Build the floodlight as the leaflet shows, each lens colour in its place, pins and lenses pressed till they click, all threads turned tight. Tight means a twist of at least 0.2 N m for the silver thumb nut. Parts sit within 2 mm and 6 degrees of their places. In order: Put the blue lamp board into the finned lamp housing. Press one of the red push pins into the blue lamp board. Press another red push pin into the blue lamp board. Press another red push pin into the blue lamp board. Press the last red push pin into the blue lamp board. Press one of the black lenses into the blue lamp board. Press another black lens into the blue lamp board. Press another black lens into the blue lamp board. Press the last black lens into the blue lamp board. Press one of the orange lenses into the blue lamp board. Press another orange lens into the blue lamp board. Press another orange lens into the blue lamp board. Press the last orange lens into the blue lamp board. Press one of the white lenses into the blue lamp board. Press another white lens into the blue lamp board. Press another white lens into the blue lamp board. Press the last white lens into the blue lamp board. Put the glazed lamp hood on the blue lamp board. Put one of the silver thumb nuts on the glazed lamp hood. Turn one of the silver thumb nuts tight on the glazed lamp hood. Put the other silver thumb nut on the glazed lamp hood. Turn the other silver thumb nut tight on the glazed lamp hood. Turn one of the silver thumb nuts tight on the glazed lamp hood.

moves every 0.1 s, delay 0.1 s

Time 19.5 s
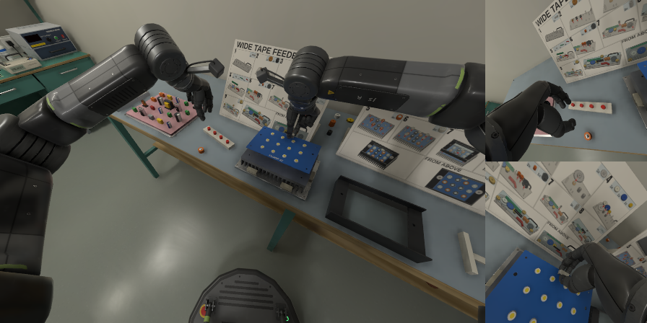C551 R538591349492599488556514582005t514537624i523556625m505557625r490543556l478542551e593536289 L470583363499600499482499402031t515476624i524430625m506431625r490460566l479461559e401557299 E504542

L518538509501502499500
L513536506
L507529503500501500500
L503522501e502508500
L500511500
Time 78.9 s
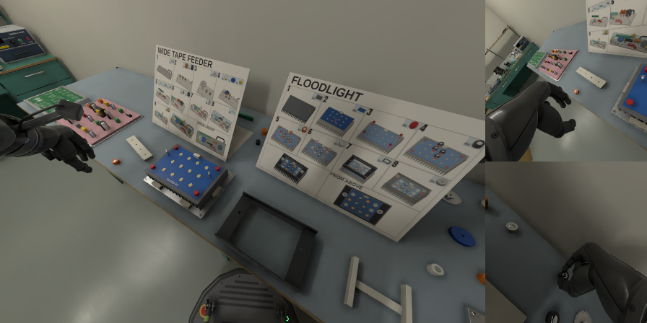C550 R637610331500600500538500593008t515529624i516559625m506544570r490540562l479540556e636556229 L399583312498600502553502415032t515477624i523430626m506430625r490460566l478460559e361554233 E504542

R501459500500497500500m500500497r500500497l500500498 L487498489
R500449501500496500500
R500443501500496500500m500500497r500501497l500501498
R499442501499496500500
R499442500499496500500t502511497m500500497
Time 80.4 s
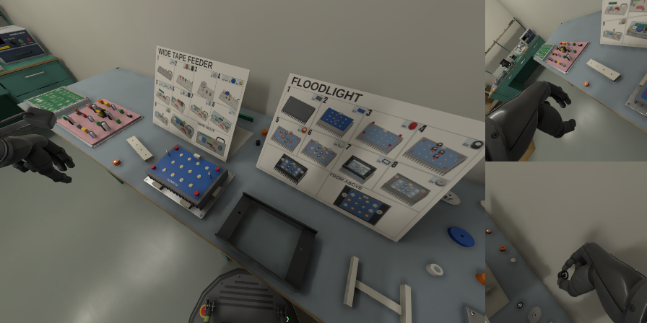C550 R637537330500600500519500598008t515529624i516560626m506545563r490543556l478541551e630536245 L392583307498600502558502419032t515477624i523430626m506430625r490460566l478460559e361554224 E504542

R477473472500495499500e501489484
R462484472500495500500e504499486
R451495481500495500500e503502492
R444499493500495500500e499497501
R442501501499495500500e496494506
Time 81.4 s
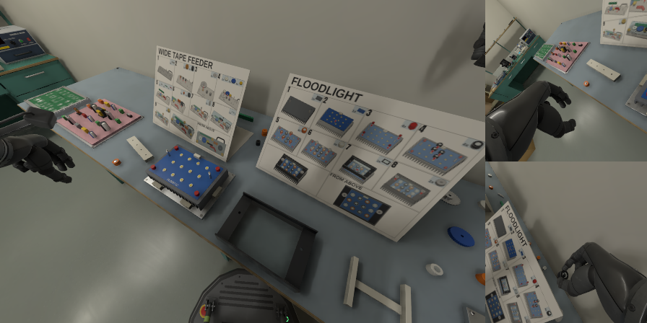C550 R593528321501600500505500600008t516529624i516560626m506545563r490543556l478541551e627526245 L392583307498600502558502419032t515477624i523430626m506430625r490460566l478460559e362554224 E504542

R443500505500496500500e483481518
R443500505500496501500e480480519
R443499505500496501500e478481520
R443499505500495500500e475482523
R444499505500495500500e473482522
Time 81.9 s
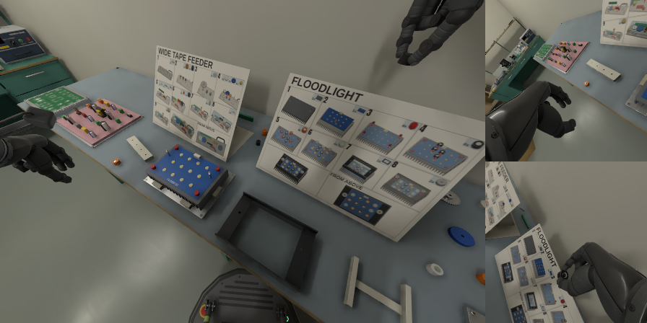C550 R563527324500600500497500600008t516529624i516560626m506545563r490543556l478541551e617516255 L392583307498600501558502419032t515477624i523430626m506430625r490460566l478460559e362554224 E504542

R444499505500496501500e471482521
R444500505500496501500
R443500504500496500500
R443500505501495500500
R444499505501496501500
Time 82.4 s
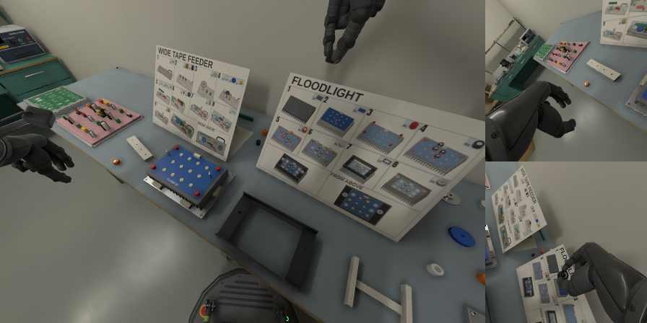C550 R534527327501600500489500599008t516529624i516560626m506545563r490543556l478541551e601507267 L392583306498600502558502419032t515477624i523430626m506430625r490460566l478460559e362554224 E504542

R444499504500496501500e459487517
R444499504500496501500
R444499504500495500500
R444499505500495500500
R443499505501496501500t500512497
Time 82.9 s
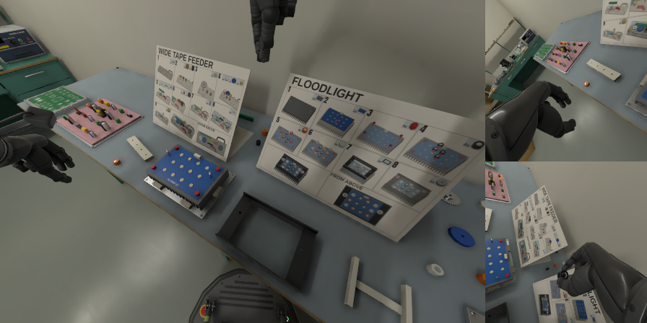C550 R505527330501600500481500598008t516529624i516560626m506545563r490543556l478541551e580502276 L392583307498600502558502419032t515477624i523430626m506430625r490460566l478460559e362554224 E504542

R444499504501496501500
R444500503501496501500
R444500504500496500500
R445503504500495500500
R449513504501495501500e452509501
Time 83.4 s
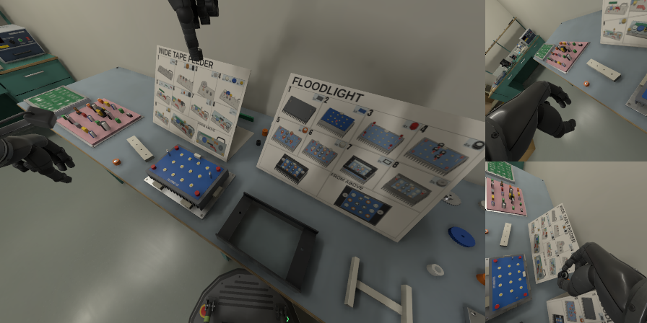C550 R475528332501600500474500597008t515529624i516560626m506545563r490543556l478541551e553502281 L393583307498600501558502419032t515477624i523430626m506430625r490460566l478460559e362554224 E504542

R457526503501495501500
R474541502501495501500
R488551501500495501500
R498557500500495501500
R501557500500495500500
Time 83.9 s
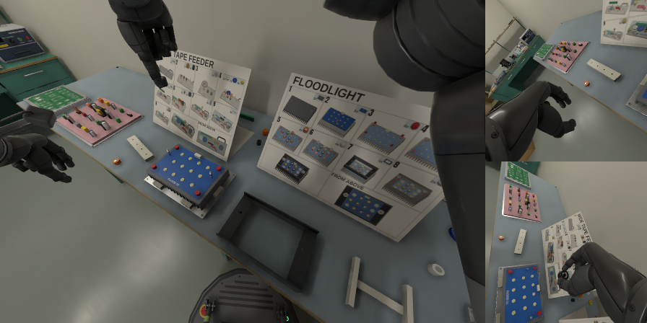C550 R456543334500600500465500594008t515529624i516560626m506545563r490543556l478541551e540508285 L393583306498600502558502419032t515477624i523430626m506430625r490460566l478460559e363554224 E504542

R501557499500496500500e509531521
R501556499500496500500e507536522
R501557499500496500500t502512497e506540521
R502556500501496500500e506542518 Le500501499
R501555499500496501500e506546517
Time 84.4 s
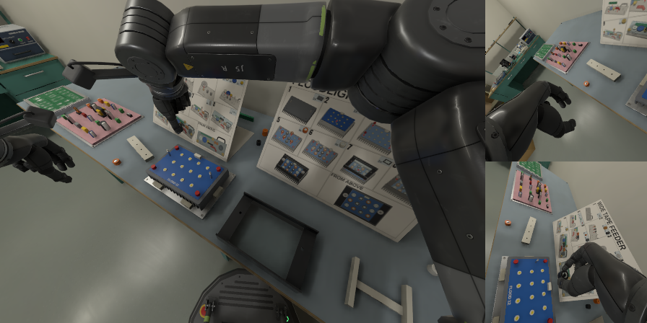C550 R456573334500600500458500591008t515529624i516560626m506545563r490543556l478541551e545524295 L393583306498600501558502419032t515477624i523430626m506430625r490460566l478460559e362554224 E504542

R501549499500496501500e503546514
R501540498500497500500e501541510
R501529499e500527505
R501514499500499500500e499513502
R501504499
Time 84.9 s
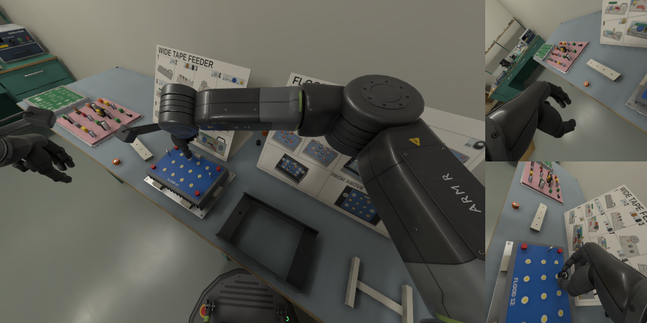C550 R456597334500600500453500588008t515529624i516560626m506545563r490543556l478541551e547544301 L393583306498600501558502419032t515477624i523430626m506430625r490460566l478460559e362555224 E504542

hold
hold
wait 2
L502498499
R502499500 L503498499
hold
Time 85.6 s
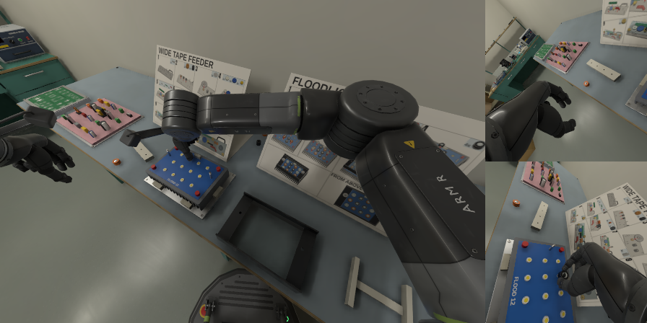C550 R456598334500600500453500588008t515529624i516560626m506545563r490543556l478541551e547545301 L393583306498600501558502419032t515477624i523430626m506430625r490460566l478460559e362555224 E504542

R502499499
hold
hold
R500501499t503515496i502485495
R498503499t504525491i504475489m500500501r500499501l500500501
R498504499t505533486i506468483r500500501
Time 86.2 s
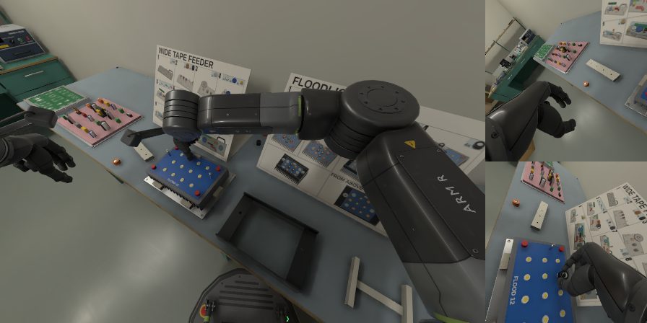C550 R456598334500600500453500588008t516530624i516560626m506545563r490543556l478541551e548545301 L393583306498600501558502419032t515477624i523430626m506430625r490460566l478460559e362555225 E504542

R500504499l501500500
R501505499t504533485i506467483m500500499r500501499l500500499
R501506499e499511501
R501508499e499514501
R502510499e500515501 L501499500
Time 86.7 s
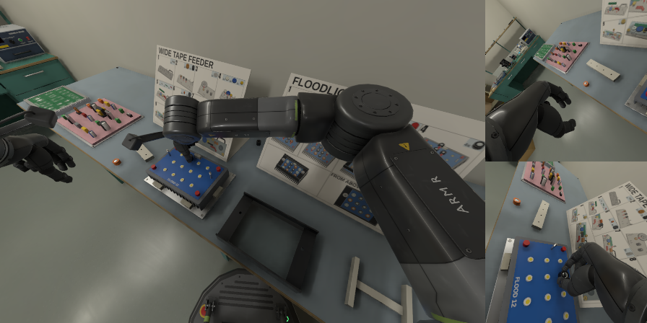C550 R455600334500600500453500588006t516531624i516559625m506545563r490543556l478541551e547548302 L393583307498600502558502419032t515477624i523430626m506430625r490460566l478460559e362555225 E504542

R502510500e499511501
R502509500e499508501
R502506500t503532486
R502502500
R502498500
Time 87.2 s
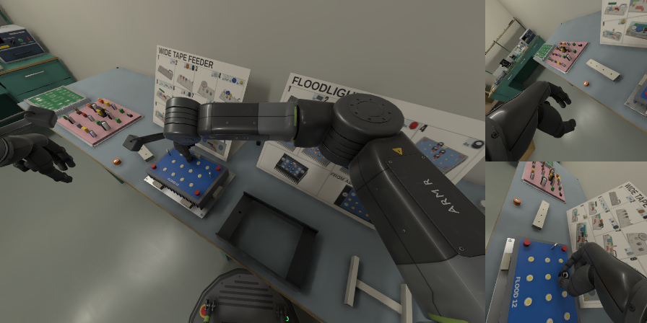C550 R455601334499600501453499588006t516531624i516559625m506545563r490543556l478541551e547551303 L393582307498600502558502419032t515477624i523430626m506430625r490460566l478460559e362555225 E504542

R502495499
R502495499
hold
hold
hold
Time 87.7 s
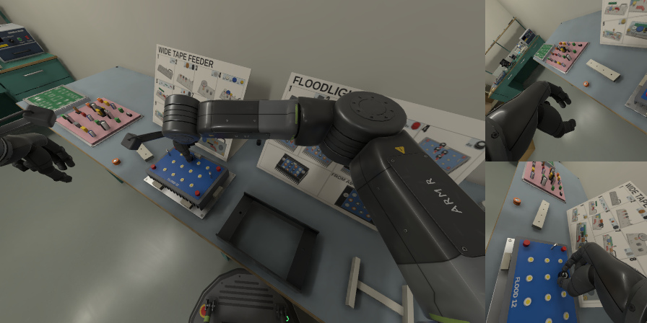C551 R456600334500600500453500588006t516530624i516559626m506545563r490543556l478541551e547550302 L393582306498600501558502419032t515477624i523430626m506430625r490460566l478460559e362555224 E504542

Lt500503501i500495501m500504498
Lt500514502i498483502m499517486
Lt500525501i495474500m499524470
Lt501529499i494474498m500519460
Lt500522497i494481496m501510467
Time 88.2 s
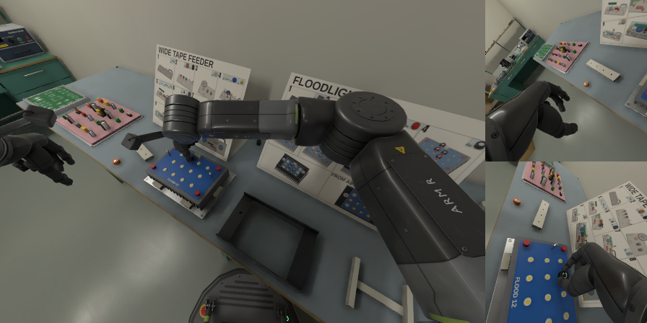C550 R456600334500600500453500588006t516530624i516559626m506545563r490543556l478541551e547550302 L393582306498600501558502419045t515490626i521413628m505447610r490460566l478460559e362555224 E504542

hold
Lt500505499m500502493
Lm500500496
Rt502525491i505475489
R501497499t500509498i501491497 Lm500499498
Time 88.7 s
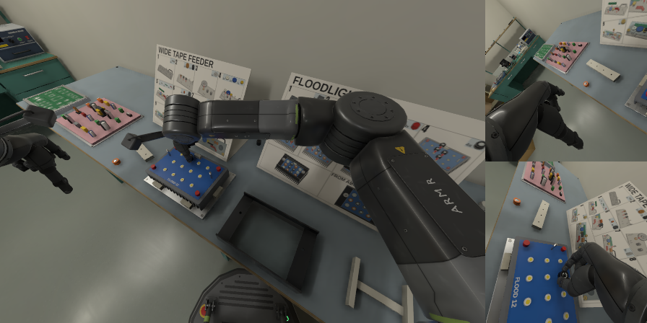C550 R456600334500600500453500588006t516530624i516559626m506545563r490543556l478541551e547550302 L393582306498600501558502419070t515512623i515397625m506457576r490460566l478460559e362555224 E504542

Rt500499500i500501500
R501497499i500501500
R501495499t500499500i500502500
R501492499t500499499i500502499
R502488498t499496499i499507499m500500502r500499501l500499501
R508484495500502500500t499491500i499512500r500500503
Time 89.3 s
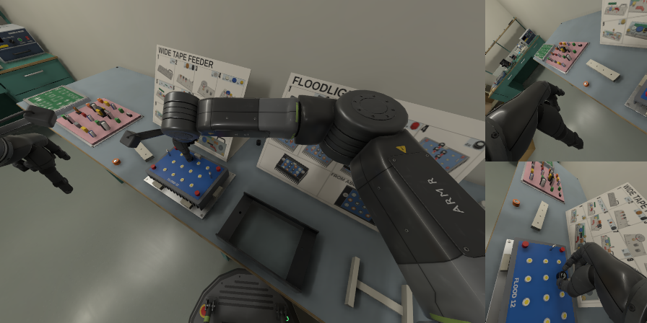C550 R456598334500600500453500588011t516527624i516561626m506545563r490543556l478541551e547549302 L393582306498600501558502419070t515512623i515397625m506456574r490460566l478460559e362555225 E504542

R517480492500504500500t499489500i499513500m500499507r500499505l501498505
R530477487500506500500t499493500m500499504r500497505l501499504
R540477482500507500500t500497500m500500506r500498506l501498504
R545479480500508500500m500500506r500500503l501500504
R544482481500507500500r500500502
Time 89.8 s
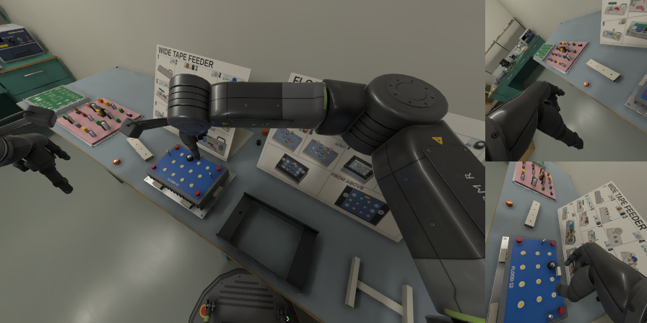C550 R466589329500600500460499591028t515517624i514576625m506544569r490540562l478539556e557542301 L393582306498600501558502419070t515512623i515397625m506456574r490460566l478460559e362555224 E504542

R537485484500506499500r500500502l500501503
R527490487499504499500
R515494492l500500501
hold
hold
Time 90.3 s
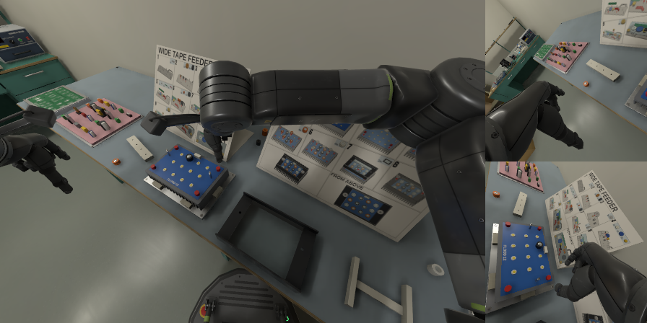C550 R482582322500600501468499595028t515517624i515576625m506544574r490541565l478539560e570538299 L393582306498600501558502419070t515512623i515397625m506456574r490460566l478460559e362555224 E504542

hold
hold
hold
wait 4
B499498497
B497495489
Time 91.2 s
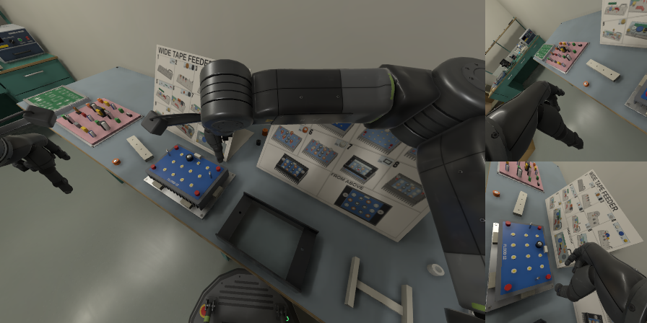C550 R482582322500600500468500595028t515517624i515576625m506544574r490541566l479539560e570538299 L393582306498600501558502419070t515512623i515397625m506456574r490460566l478460559e362555224 E504542

B495489479
B493484468
B490478459
B487474450
B485470441
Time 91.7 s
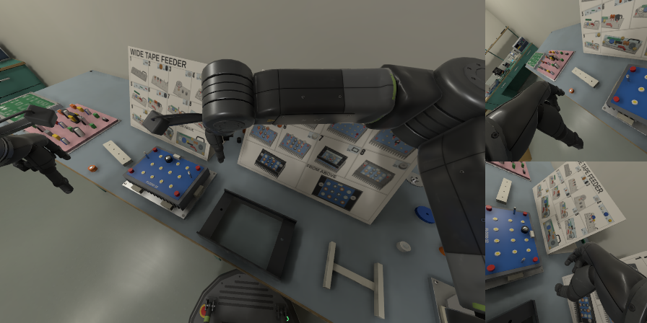C551 R483582322500600500468500595028t515517624i515576625m506544574r490541566l479539560e568538300 L394582306498600501558502419070t515512623i515397625m506456574r490460566l478460559e361555223 E504542

B483467434
B481464429
B480462425
B479461421
B478459418
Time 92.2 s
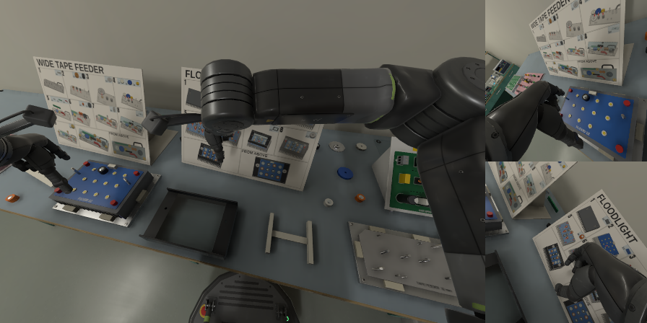C550 R482582322500600500468500595028t515517624i515576625m506544574r490541566l479539560e566538302 L393582306498600501558502419070t515512623i515397625m506456574r490460566l478460559e360555221 E504542

B478458416
B478458417
B478459419
B479461422
B480463424
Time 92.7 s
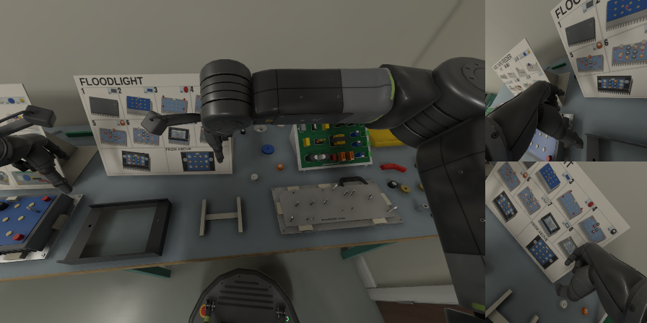C551 R482582322500600500468500595028t515517624i515576625m506544574r490541566l479539560e565538302 L393582306498600501558502419070t515512623i515397625m506456574r490460566l478460559e359555221 E504542

B482466431
B484468438
B486472446
B489476453
B491481462
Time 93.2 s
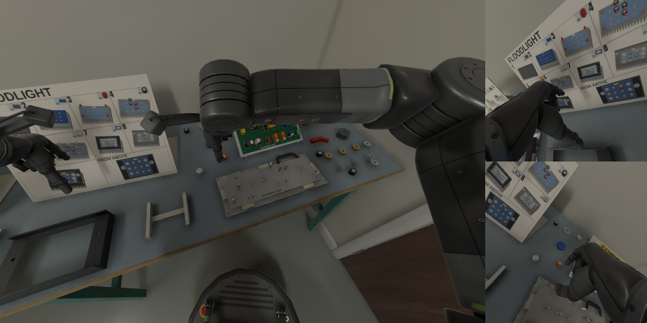C550 R482582322500600500468500595028t515517624i515576625m506544574r490541566l479539560e567538301 L393582306498600501558502419070t515512623i515397625m506456574r490460566l478460559e360555223 E504542

B493486472
B496492483
B499497493
hold
hold
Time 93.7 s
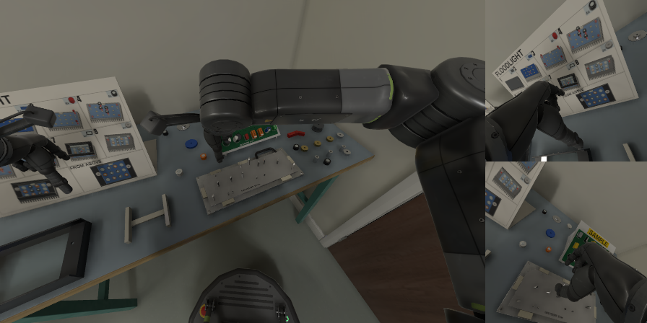C550 R482582322500600500468500595028t515517624i515576625m506544574r490541566l479539560e570538299 L393582306498600501558502419070t515512623i515397625m506456574r490460566l478460559e362555225 E504542

hold
hold
L502498499
hold
hold
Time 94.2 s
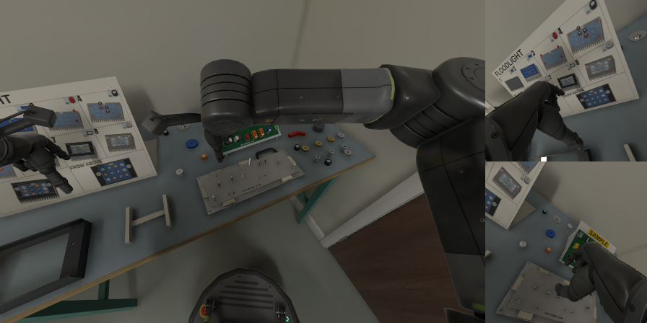C550 R482582322500600500468500595028t515517624i515576625m506544574r490541566l479539560e570538299 L393582306498600502558502419070t515512623i515397625m506456574r490460566l478460559e362555224 E504542

hold
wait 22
R511501504 L513499503500498500500t500493501i500503501
R522502510500501500500 L526499508500496500500t500487502i500509501
R535504517 L541499513500494500500t500485501i500512501
R541505520500501500500 L547498516500493500500t500488500i500510500
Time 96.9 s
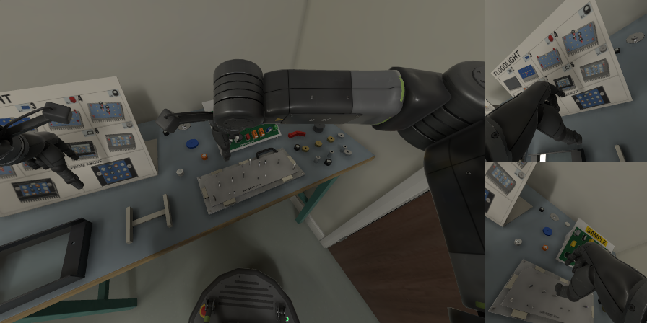C550 R488583325500600500469500595028t515517624i515576625m506544574r490541566l479539560e574539299 L400583309498600501561502421058t515503625i515404626m506456574r490460566l478460559e362555231 E504542

R540505519500501500500 L547499516500493500500t500490499i500509499
R537505517500501500500 L543499515499493500500t500489500i500509500e518497563
R535504516500501500500 L542499513499494500500t500494500i500510500e521482554
R541505519500502500500 L547498515500493500500t500495500i500505500e528465553
R546505521 L551498517500492500500t500497500i500504500e537461554
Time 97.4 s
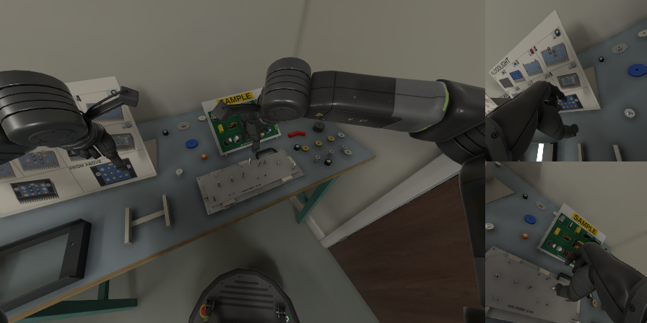C551 R507586334500600500470500595028t515517624i515576625m506544574r490541566l479539560e590543293 L422582316498600500570501429034t515487624i516420626m506456574r490460566l478460559e369553263 E504542

R549506523500502500500 L553499521500491500500i500503500
R548507523e517506489 L550501526500490499500t500497500e548462545
R547509522501502500500e526510483 L542503535500489499500i500504500e548459535
R547510522 L530502543501488499500t500501500i500501500e547462526
R546513521501502501500 L515505548500489499500t500499500e540473519
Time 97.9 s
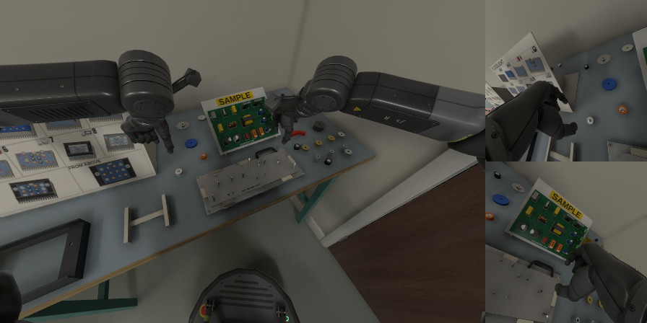C551 R530590346500600500474500596028t515517624i515576625m506544574r490541566l479539560e605547284 L446583330499600500582501442028t515484624i516424626m506456574r490460566l478460559e391533287 E504542

R543518520500502500500 L500507553500490499500e530484514
R536524517500502500500 L487508553500491499500i499500500
R527527513 L480509552501491500500
R515526507500501500500 L476510551501492500500
R505521502 L475509550501492500500
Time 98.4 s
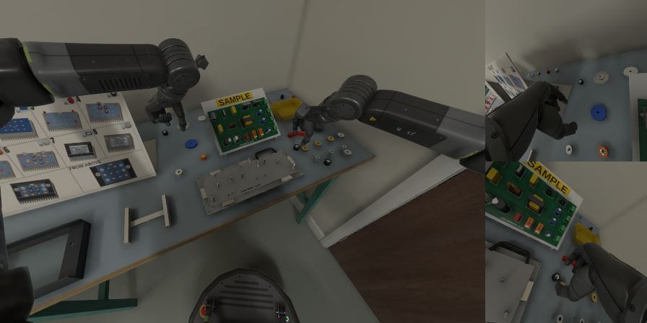C551 R549602355500600500476500597028t515517624i515576625m506544574r490541566l479539560e613554278 L443587357499600500591501458028t515483624i515424626m506456574r490460566l478460559e406527295 E504542

R500512499501501500500 L471509549500492499500e520514515
R500503499 L468509545500493499500e518516513
L460508535501494500500e508518509
L456512522501495500500
L460525507
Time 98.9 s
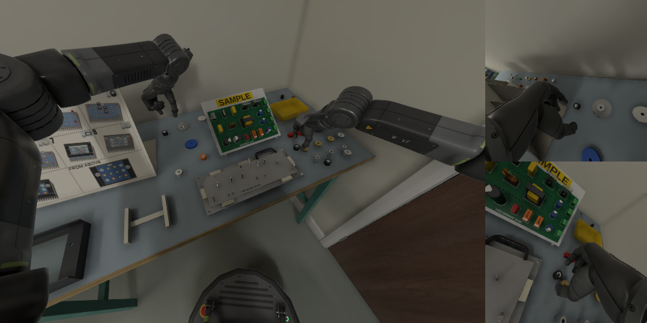C551 R550607355499600500477499597028t515517624i515576625m506544574r490541566l479539560e613557277 L427591380500600500595500470028t515483624i515424626m506456574r490460566l478460559e414535302 E504542

L472534497
L485535495
L495526497
L500514499
R500499499
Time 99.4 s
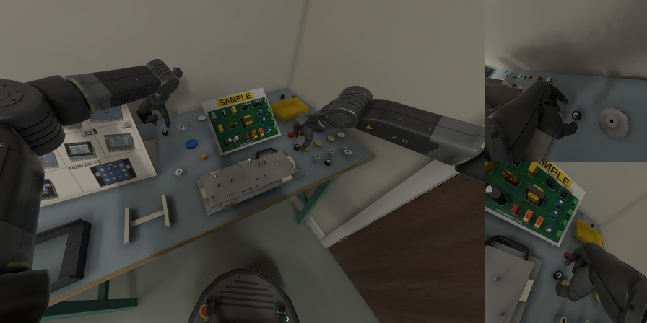C551 R550606355500600500477499597028t515517624i515576625m506544574r490541566l479539560e614557277 L418606380500600500596500471028t515483624i515424626m506456574r490460566l478460559e408543301 E504542

hold
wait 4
R499499499 L499499498
hold
hold
hold
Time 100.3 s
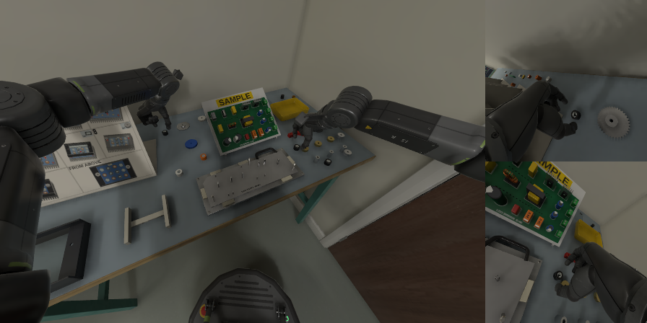C551 R549606355499600500477499597028t515517624i515576625m506544574r490541566l479539560e613557277 L417606380500600500596500471028t515483624i515424626m506456574r490460566l478460559e408544301 E504542

R501505501t500504500i501496500 L501504499t500496500i500505500
R501511502t500505500 L501510499t500495500i500506500
R501514502i500496500 L501514499i500507500
R500512500t500503500i500496500 L500513500t500496500i500507500
R500510499t500503500i500496500 L500509499t500496500i500507500
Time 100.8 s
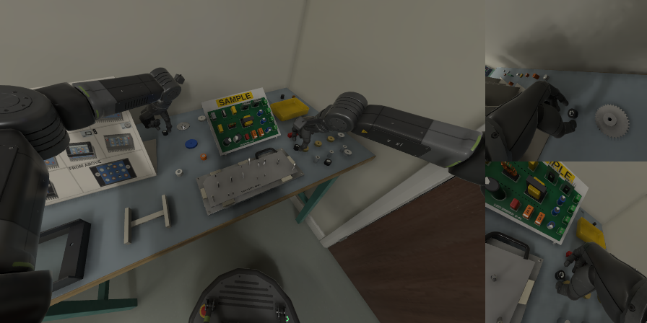C551 R550611356500600500477500597022t515521624i515572625m506544574r490541566l479539560e613558277 L418611380500600500596500471020t515478624i515430626m506456574r490460566l478460559e408546302 E504542

R500506499i500496500 L500506499t499496500i500507500
Rt500503500i500496500 Lt499496500i500507500
R500500499t500503500i500496500 L500500499t500495500i501507500
Rt500503500i500496500 Lt500495500i501508500
Rt500503500i500496500 Lt500498500i500504499
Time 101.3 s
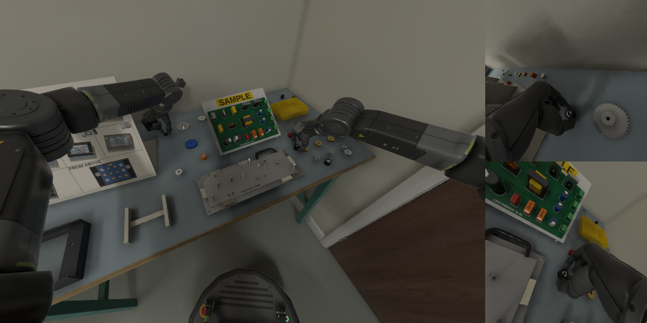C551 R550614356499600500477499597015t516525624i516567625m506544574r490541566l479539560e613560277 L418613380500600500596500471011t515473625i516439626m506456574r490460566l478460559e409547302 E504542

Rt499503500i500496500 Lt501494498i501508497m500500499r500500499
Rt499504500i500496500 Lt501489497i502511496m500500497r500500497l501500498
R500497499i500495500 L500497499t501486496i502512495
R500494499t500499500i500499500 L500494499t501487497i502511496m500500497r500500497l501500497
R500491499t501504499i501496498m500500499l500500499 L500490499m500500497r500500497e503494501
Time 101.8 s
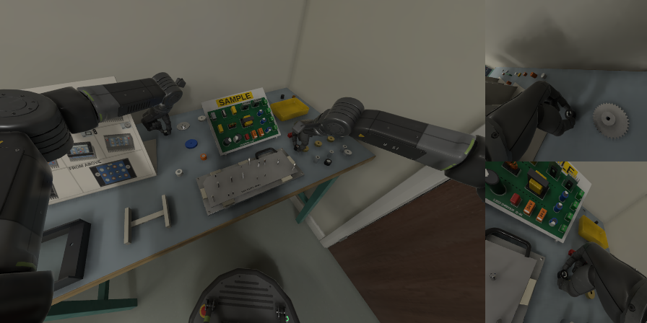C551 R550613356499600500477500597009t515528624i515562626m506544574r490541566l479539560e613560277 L418613380500600500596500471009t515473624i516442626m506456572r490460563l479460557e409547302 E504542

R500487499t501509498i501492497m500500497r500500498l500500497 L500487498t502488497m500500497r500500497l500500498
R500478498t501512497i501490497r500500497l501500497 L501480498500502500500m500500497r500500497l500500498
R498470496m500500497 L502473498500503500500
R493462489t501511497m500500497r500500497l501501498 L508464496500505500500m500500497r500499497l500499498
R487457480i502490497m500500497r500500497l501500498 L517460493500507500500
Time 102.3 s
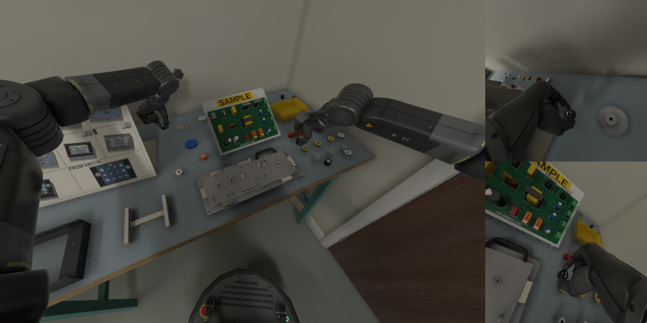C551 R549603356499600501477499597008t515530624i515561625m506544571r490541563l479539557e613557277 L418604380500600500595500469009t515473624i516442626m506456568r490460559l479460554e408543301 E504542

R481459469m500500497l500500498 L529464488500508500500m500500497l500499498e502479495
R476466461499500499500m500500497r500500497l500500498 L539472484500508500500e507480498
R474473458 L546481480500507500500m500500497r499499499l500499498
R474479460m500500497r499501497l500501498e496484502 L547488478499507500500
R478484466 L546491474499507500500
